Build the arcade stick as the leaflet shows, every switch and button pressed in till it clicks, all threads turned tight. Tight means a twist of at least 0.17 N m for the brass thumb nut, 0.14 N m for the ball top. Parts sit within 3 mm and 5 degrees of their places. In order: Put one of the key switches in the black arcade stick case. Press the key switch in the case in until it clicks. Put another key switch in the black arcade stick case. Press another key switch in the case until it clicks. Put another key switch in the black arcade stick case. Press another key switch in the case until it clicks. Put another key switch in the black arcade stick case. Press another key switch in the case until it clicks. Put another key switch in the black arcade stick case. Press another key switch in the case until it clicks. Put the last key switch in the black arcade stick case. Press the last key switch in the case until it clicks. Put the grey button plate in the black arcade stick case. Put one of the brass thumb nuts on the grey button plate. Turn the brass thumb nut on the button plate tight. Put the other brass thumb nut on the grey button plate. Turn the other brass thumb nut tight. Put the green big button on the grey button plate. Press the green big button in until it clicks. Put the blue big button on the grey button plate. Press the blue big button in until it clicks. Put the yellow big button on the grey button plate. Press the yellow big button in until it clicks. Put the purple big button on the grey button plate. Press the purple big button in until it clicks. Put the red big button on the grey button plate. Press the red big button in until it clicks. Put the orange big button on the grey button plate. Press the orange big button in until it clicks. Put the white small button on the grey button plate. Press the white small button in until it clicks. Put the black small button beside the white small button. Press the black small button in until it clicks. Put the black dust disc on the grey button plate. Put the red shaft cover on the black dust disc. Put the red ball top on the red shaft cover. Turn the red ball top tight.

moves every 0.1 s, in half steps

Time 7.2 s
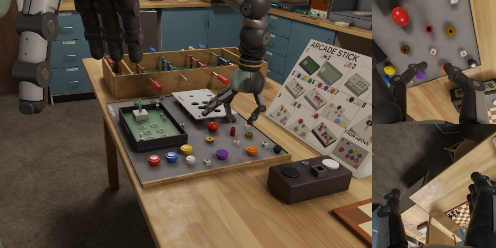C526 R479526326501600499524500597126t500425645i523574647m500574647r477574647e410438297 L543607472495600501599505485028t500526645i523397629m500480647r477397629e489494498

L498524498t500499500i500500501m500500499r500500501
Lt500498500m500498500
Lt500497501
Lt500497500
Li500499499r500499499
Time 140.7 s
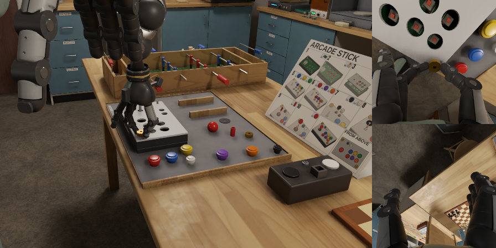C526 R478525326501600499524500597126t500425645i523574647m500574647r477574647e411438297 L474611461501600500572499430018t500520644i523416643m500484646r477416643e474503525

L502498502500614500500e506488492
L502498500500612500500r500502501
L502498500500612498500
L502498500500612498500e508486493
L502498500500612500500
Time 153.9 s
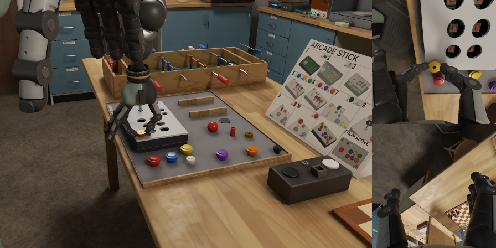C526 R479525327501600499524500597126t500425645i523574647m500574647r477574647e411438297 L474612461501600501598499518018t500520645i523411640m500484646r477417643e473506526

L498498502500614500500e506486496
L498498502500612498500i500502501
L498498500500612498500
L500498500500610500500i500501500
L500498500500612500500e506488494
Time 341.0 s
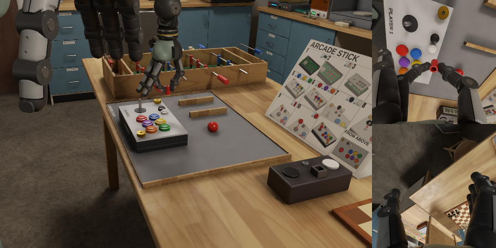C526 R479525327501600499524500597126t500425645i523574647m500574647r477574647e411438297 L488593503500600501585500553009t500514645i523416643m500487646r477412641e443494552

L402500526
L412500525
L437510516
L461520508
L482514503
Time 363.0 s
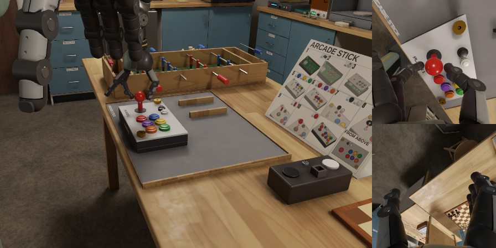C526 R479525327501600499524500597126t500425645i523574647m500574647r477574647e411438297 L469602508501600502600499498036t500528645i523401633m500474647r477401632e432491557

L498498498500386500500i500496496r500495496
L496500498500386500500i500496496
L498500500500384500500
L500498500500386498500
L500498498500384498500
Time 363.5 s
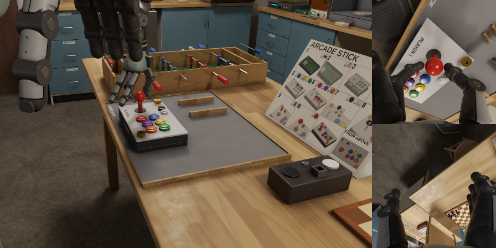C526 R479525327501600499524500597126t500425645i523574647m500574647r477574647e411438297 L469602508501600503549497587036t500528645i523401633m500474647r477397629e432491557

L498498498500386500500
L498498500498384500500
L498498500498384500500
L498498500500384500500
L498498500500384500500
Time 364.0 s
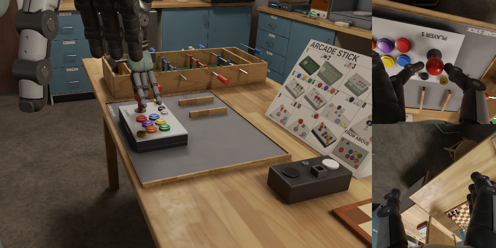C526 R479525327501600499524500597126t500425645i523574647m500574647r477574647e411438297 L469602507501600503445498584036t500528645i523401633m500474647r477397629e432492557

L498498500500384500500
L498498500500386500500
L498498500500386500500
L500498500498384498500
L500498500500384498500
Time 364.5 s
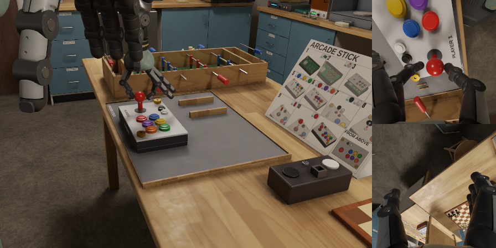C526 R479525327501600499524500597126t500425645i523574647m500574647r477574647e411438297 L469602508501600502400501491036t500528645i523401633m500474647r477397629e432491557

L498498502500390500500
L498498500500432500500
hold
hold
hold
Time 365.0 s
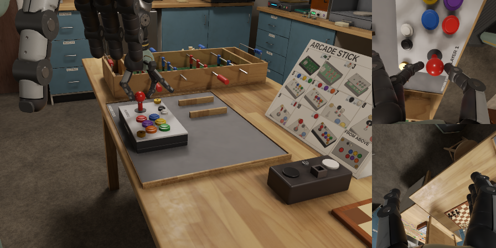C526 R479525327501600499524500597126t500425645i523574647m500574647r477574647e411438297 L469602508500600502412501452036t500528645i523401633m500474647r477397629e432491557

L496500500500504500500t500496500m500503500
L496500500500510498500t500494500m500505500
L498498500500528498500m500505500
L498498500500550500500t500500499m500505500
L498498500500578500500t500496499i500496497m500503499
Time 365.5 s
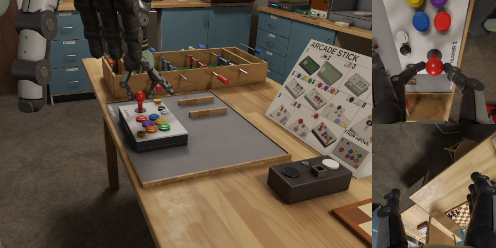C526 R478525327501600499524500597126t500425645i523574647m500574647r477574647e411438297 L469602508501600502402501479031t500526645i523401632m500478647r477397629e432491557

L498500498500602500500t500492497i500498498m500509497r500502502
L498500498500610500500t500488497i500502502m500514495r500506505
L498498498500612500500t500487496i500506505m500515494r500508506
L498498498502614500500i500506505m500515495r500507506
L498498498502612500500i500506505r500506505
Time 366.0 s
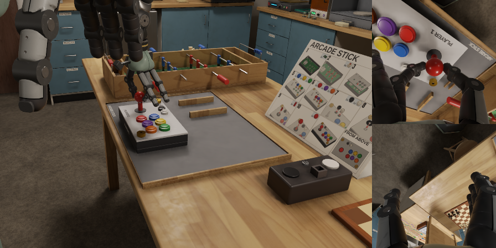C526 R478525327501600499524500597126t500425645i523574647m500574647r477574647e411438297 L469602508500600503433498574028t500525645i523405635m500479646r477405636e432492557

L498498498500612500500i500506505r500507504
L498498498500614500500
L498498498500612500500
L498498498500614500500i500503502
L498498498500614500500
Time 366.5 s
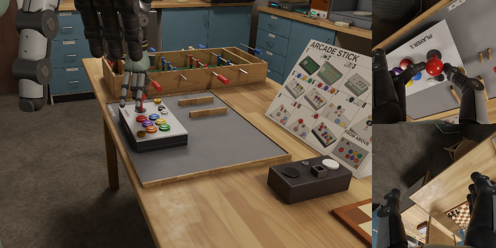C526 R478525327501600499524500597126t500425645i523574647m500574647r477574647e411438297 L469603508501600502531498595028t500525645i523411640m500479646r477416643e432491557

L498498500500612498500
L496498500500614498500
L496498498502612500500
L498498500502614500500
L498498500500614500500
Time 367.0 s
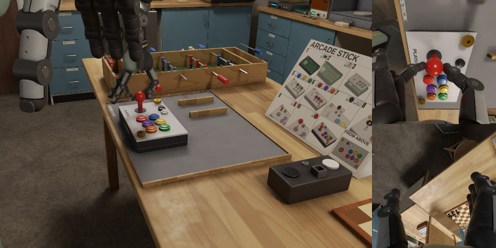C526 R479525327501600499524500597126t500425645i523574647m500574647r477574647e411438297 L469603508501600502598498519028t500524645i523412641m500478646r477416643e432491557

L498498500500614498500
L498498500500614498500
L498498500502612500500
L498498500502612500500
L498498500500612500500
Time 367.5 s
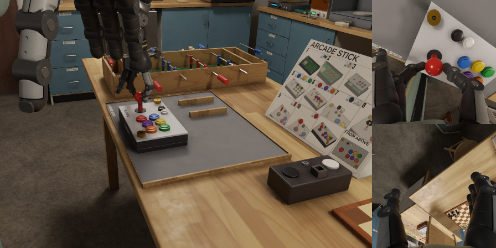C526 R479525327501600499524500597126t500425645i523574647m500574647r477574647e411438297 L469603508501600502564501423028t500524645i523412641m500478646r477416643e432490557

L498498500500612500500
L498498500500614498500
L498498500500614498500
L500498500500612500500
L500498500500604500500
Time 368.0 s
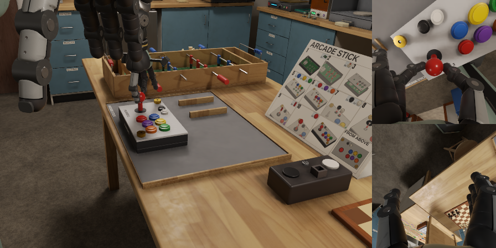C526 R478525327501600499524500597126t500425645i523574647m500574647r477574647e411438297 L469603508501600501465502406028t500524645i523412641m500478646r477416643e432490557

L498498500500566500500
hold
L498498500500504500500
hold
hold
L498498500500498500500t500492498i500501500m500512496r500496497
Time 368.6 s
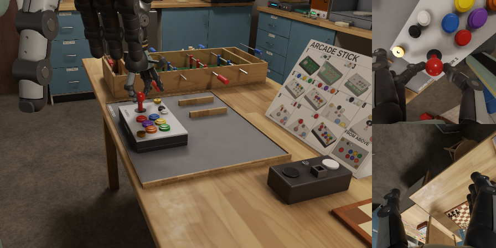C526 R479525327501600499524500597126t500425645i523574647m500574647r477574647e411438297 L469603508501600501447501415028t500524645i523412641m500478646r477416643e432490557

L498498500500494500500t500497499m500504499r500499499
L498498500500486500500t500501500i500499500m500499500r500499500
L498498500500472500500
L498498500500436500500t500501500m500499500
L498498500500402500500m500499500
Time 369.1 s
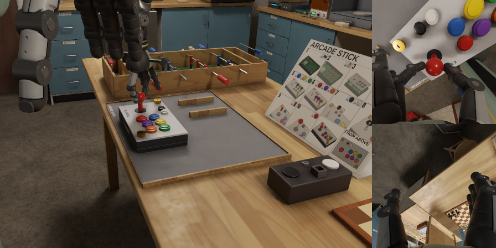C526 R479525327501600499524500597126t500425645i523574647m500574647r477574647e411438297 L469603508501600501472501404032t500526645i523411640m500477646r477417643e432490557

L498498500500386498500t500502500i500498499m500497500r500496498
L496498500500384498500t500502500
L496498498500386500500t500502500
L496498498498386500500i500498499r500497498
L496498498498386500500i500495496r500490493
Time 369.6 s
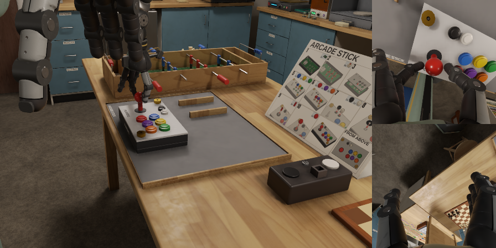C526 R479525327501600499524500597126t500425645i523574647m500574647r477574647e411438297 L469602508502600502571500429037t500528645i523409639m500474647r477414642e432490557

L496498498500384500500r500492494
L498498498500384500500i500489491r500488491
L498498498500384500500r500491493
L498500498500384500500r500492493
L498500498500386500500i500494494
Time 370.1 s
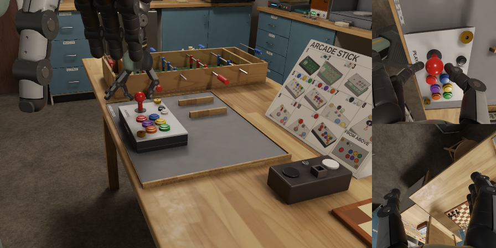C526 R479525327501600499524500597126t500425645i523574647m500574647r477574647e411438297 L469603507502600503596498529037t500529645i523401633m500474647r477400632e432491557

L498498500500384500500i500496496r500497497
L498498500500384500500r500497498
L498498498498384500500i500498498
L500498498498386498500r500497497
L500498500500386500500
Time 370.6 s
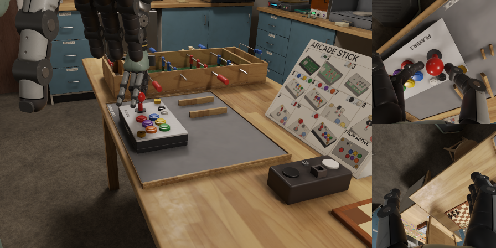C526 R479525327501600499524500597126t500425645i523574647m500574647r477574647e411438297 L469603507501600502519497598037t500529645i523402633m500474647r477399630e432491557

L498498500500384500500i500498498
L498498500500384500500
L498498500500384500500
L498498500498386500500i500498498
L498498500498384500500
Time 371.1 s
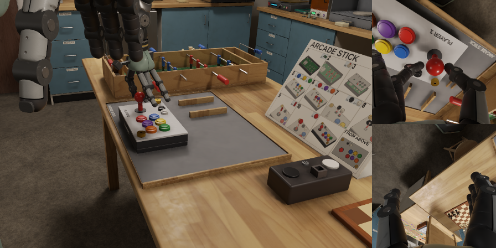C526 R479525327501600499524500597126t500425645i523574647m500574647r477574647e411438297 L469602507501600502422499562037t500529645i523404635m500474647r477398629e432491557

L498498500500384500500i500497497
L498498500500384500500
L498500502500384500500i500495496
L498500502500394500500
L498498500500434500500
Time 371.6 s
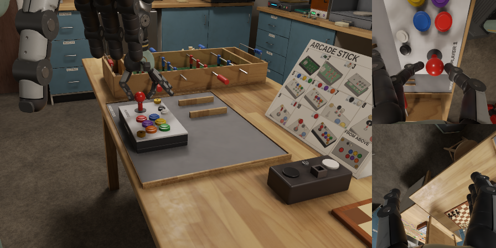C526 R479525327501600499524500597126t500425645i523574647m500574647r477574647e411438297 L469603508500600502408501462037t500529645i523403634m500474647r477397629e432491557

L498498500500476498500i500496496
Li500496497
hold
L498498498500502500500t500498500m500502500
L498498498500506500500t500495500m500505500
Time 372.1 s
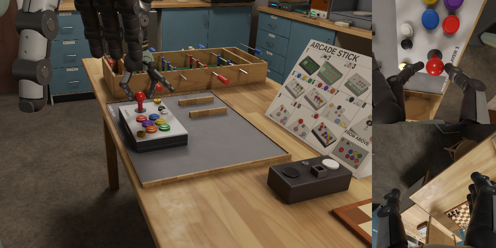C526 R479525327501600499524500597126t500425645i523574647m500574647r477574647e411438297 L469603508501600502412502452037t500529645i523398630m500474647r477397629e432491557

L498498500500512500500
L498498500500528500500t500499500m500505500
L498498500500548500500m500501500
L498498500500578500500t500495498i500501501m500506498r500501501
L498498500500600500500t500490497i500505505m500511496r500505505
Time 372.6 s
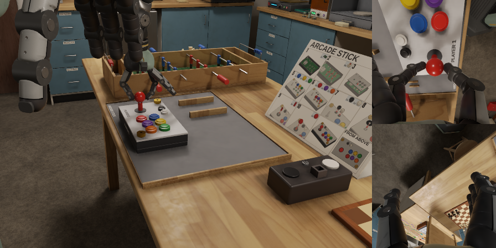C526 R479525327501600499524500597126t500425645i523574647m500574647r477574647e411438297 L469602508501600502401501489031t500527645i523398629m500478647r477398629e432491557

L498498498502610500500t500487496i500506505m500516494r500506505
L498498498502612500500i500506505m500515495r500506505
L498498498500614500500i500508506m500515495r500506505
L498498498500612500500r500506505
L498498500500614500500i500503502r500507505
